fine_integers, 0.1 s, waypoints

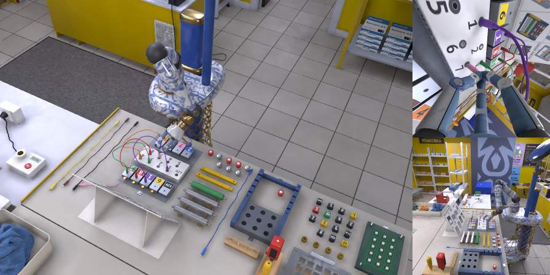R 464 194 925, 68 -34 -65, 49 -45 74, 0, tips 0 -6 148, 5 4 149, -6 4 149. Base. Camera 1516 963 2382, -62 -31 -72, -49 87 4
46419,19416,92536,21257,10570,6518,0,0,-552,14845,536,374,14885,-630,360,14876,0,0,0

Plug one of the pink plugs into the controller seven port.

46412,19425,92544,21221,10630,6379,972,0,938,14050,-1329,-789,13674,1239,-744,13654,-13,-16,3
